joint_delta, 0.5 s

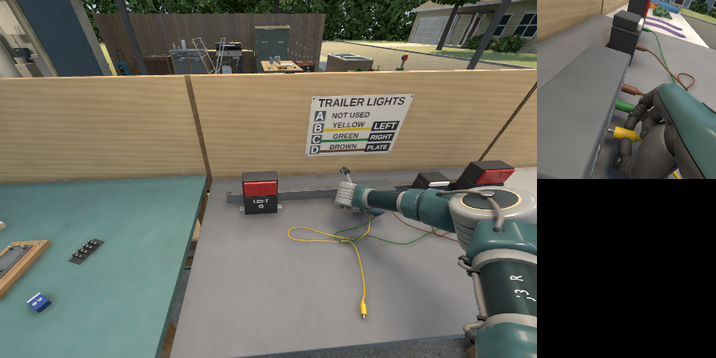R joints 89 43 -123 70 -134 75 -31, 664 -438 30, 40 -21 -89, -8 -98 20, 2, tips 17 34 106, 18 57 108, 7 45 63, -10 42 56, -22 42 51. Torso joints 677. Base. Camera 140 -11 592, 79 -6 -60, -8 -100 0

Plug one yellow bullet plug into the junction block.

R521553486593466505509498t501507497i501492496m500500500r500500500l501500500 B500500501
